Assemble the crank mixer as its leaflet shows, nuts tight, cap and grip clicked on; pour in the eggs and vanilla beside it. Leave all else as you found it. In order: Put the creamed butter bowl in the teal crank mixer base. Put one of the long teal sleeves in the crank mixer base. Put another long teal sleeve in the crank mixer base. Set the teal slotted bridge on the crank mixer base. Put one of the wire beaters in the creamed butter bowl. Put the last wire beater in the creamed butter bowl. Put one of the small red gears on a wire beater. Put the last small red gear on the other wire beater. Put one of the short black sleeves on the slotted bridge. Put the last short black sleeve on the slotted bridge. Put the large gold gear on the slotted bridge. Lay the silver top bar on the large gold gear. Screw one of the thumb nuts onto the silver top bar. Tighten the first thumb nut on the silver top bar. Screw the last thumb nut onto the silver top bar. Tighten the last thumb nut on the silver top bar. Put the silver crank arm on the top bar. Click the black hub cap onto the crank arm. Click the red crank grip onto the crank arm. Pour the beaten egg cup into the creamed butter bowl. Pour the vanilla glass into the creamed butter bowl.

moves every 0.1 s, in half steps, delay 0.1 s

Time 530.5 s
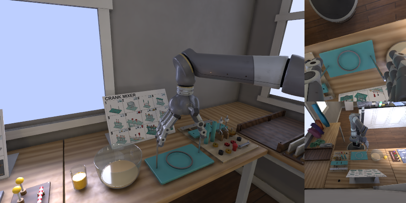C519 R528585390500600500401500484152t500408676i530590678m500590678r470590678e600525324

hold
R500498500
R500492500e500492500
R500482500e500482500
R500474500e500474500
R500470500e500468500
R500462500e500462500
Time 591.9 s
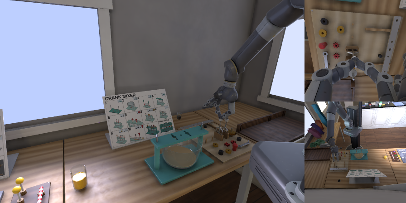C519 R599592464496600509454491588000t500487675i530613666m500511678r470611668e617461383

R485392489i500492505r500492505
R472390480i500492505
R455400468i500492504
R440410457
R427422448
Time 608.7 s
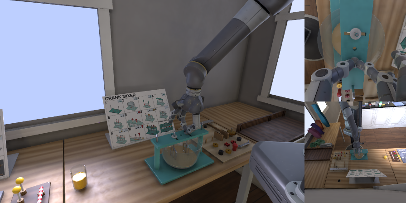C519 R540591418496599511455489589002t500485675i530594677m500511678r470595676e600455368

R500478500t500497499m500503499
R502460500t500492500i500509496m500509500r500509496
R510436503500498500500t500489500i500517491m500512500r500519490
R525424510498494498500t500492501i500523486r500520488
R554444523498488498500i500519487m500505500r500516489
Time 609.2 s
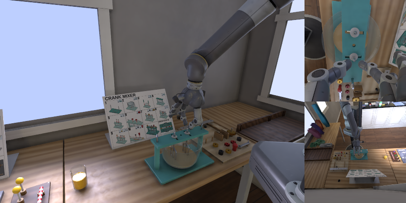C519 R540582418496599511454489588019t500478675i530603673m500519678r470604672e604452362

R579478537496482498500r500512491
R596512546494474499500i500507494r500509493
R600534548494468497500
R598550546496464496500i500503497
R596558544496462496500e533518555
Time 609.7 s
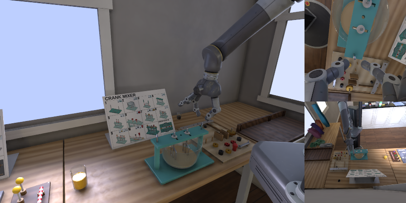C519 R562578428496600506437492577027t500474676i530623659m500524678r470624658e611451359

R594564542495460494500
R590566540497460494500i500504497
R586572539497462494500
R581574537497468494500i500502498
R575576534500474496500
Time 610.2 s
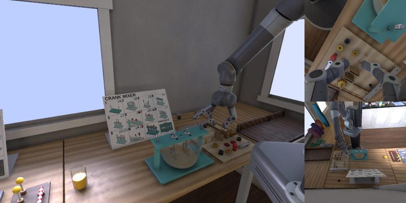C519 R588597439498600501412498548027t500474676i530624658m500524678r470624657e621458377

R565574529502480498500
R548562520502488498500
R531546515502494498500r500500499
R515528509
R504516502r500501499
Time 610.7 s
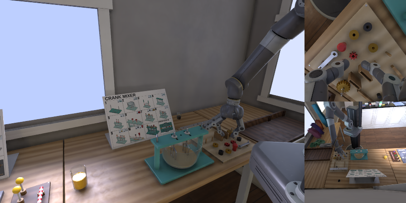C519 R604615447500600499405500532027t500474676i530624657m500524678r470624658e628468391

R502510500
R500506500
hold
R500500500
hold
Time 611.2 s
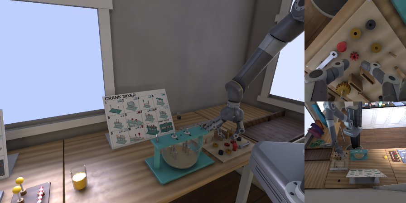C519 R604618447500600500405500532027t500474676i530624657m500524678r470625657e628469393

hold
R502518498
R502534498500498500500
R500538500
R500532500
R500522498
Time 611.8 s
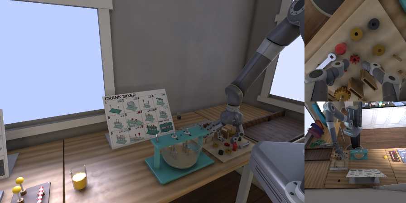C519 R605624447500600500405500531027t500474676i530624657m500524678r470625657e627473397

R500512500
R500508500
R500506500
hold
hold
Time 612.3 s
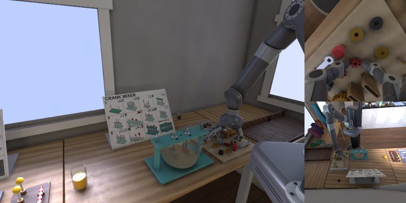C519 R605628447501600500405501531027t500474676i530624657m500524678r470625657e627475400

Rt500505500m500496500
hold
Rm500496500
Rt500501500m500499500
Rt500504499i500496503m500494498r500495504
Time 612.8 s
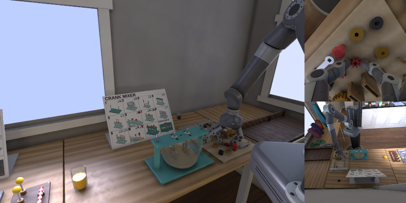C519 R605628447501600500405501531023t500476676i530624657m500522678r470625657e626475399

Ri500493506r500493506
R500500500t500505498i500492506m500493498r500493506
R500492500i500492506r500492506
R500478500t500504499i500492506m500496499r500492506
R500462498t500503499i500493505
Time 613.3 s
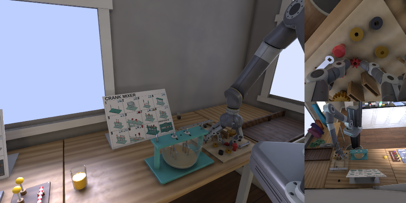C519 R605625447501600500405501531022t500477676i530614666m500521678r470614666e627473398

R498444498i500496503r500495503
R498426498r500498501
R490408497
R479398492
R465396485
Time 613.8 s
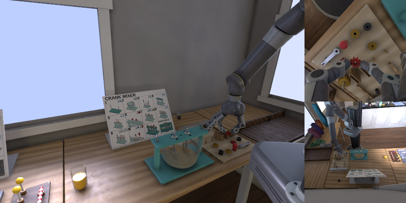C519 R603606446500600501405500531022t500476676i530610668m500521678r470610668e628464387

R450400476
R433410470t500504499m500495499r500499500
R419424465i500498501m500494498r500498501
R408440460i500497502r500497502
R400454454
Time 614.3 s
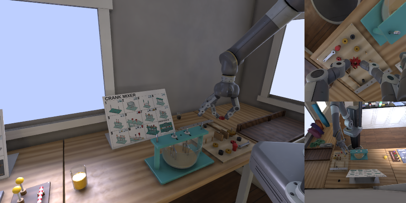C519 R586582438501600501405500531022t500477676i530608669m500521678r470608669e620454368

R398468453i500498501r500498502
R396480453
R394490453
R393498451
R394506453
